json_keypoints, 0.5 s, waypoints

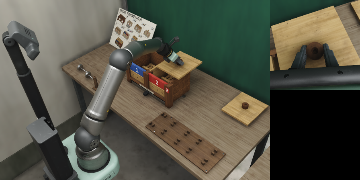R 760 83 236, 62 -17 -76, -25 -97 0, 34. Base. Camera -275 -809 1234, 45 60 -66, 74 -66 -9
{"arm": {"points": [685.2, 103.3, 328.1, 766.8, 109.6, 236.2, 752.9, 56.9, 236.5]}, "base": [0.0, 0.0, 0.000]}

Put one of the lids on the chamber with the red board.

{"arm": {"points": [648.0, 152.2, 317.3, 728.2, 153.6, 225.2, 716.9, 110.7, 225.5]}, "base": [0.0, 0.2, 0.000]}
